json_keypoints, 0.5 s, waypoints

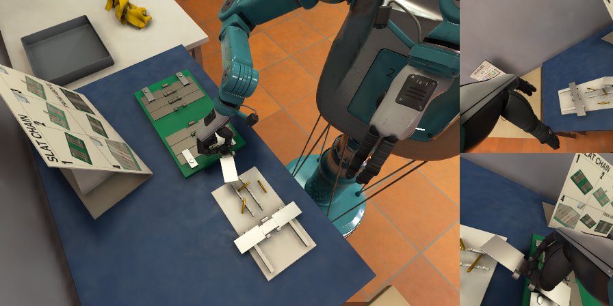R 352 -356 62, 6 26 -96, 67 -72 -15, 1, tips 18 34 107, 20 55 108, 6 44 63. L 341 -58 322, 0 0 -100, -100 0 0, 96, tips 15 12 123, 21 -106 124, 4 -106 125. Base. Camera 644 -133 702, -42 -26 -87, -50 87 -2
{"right": {"points": [344.9, -387.1, 177.7, 344.9, -348.9, 63.5, 358.8, -363.9, 60.3], "thumb": [17.9, 34.0, 107.3], "index": [19.5, 55.3, 108.2], "middle": [6.1, 44.3, 63.0]}, "left": {"points": [341.5, -58.0, 441.5, 283.3, -58.0, 321.6, 399.3, -57.9, 321.5], "thumb": [15.2, 12.0, 123.1], "index": [21.2, -105.7, 124.2], "middle": [4.1, -106.2, 125.3]}, "base": [0.0, 0.0, 0.000]}

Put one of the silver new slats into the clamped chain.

{"right": {"points": [288.9, -462.1, 172.8, 308.8, -429.7, 58.6, 312.5, -449.1, 55.5], "thumb": [19.8, 51.1, 96.0], "index": [21.6, 39.7, 97.6], "middle": [6.1, 44.8, 62.9]}, "left": {"points": [341.4, -57.9, 441.5, 283.4, -57.8, 321.6, 399.4, -57.8, 321.5]}}
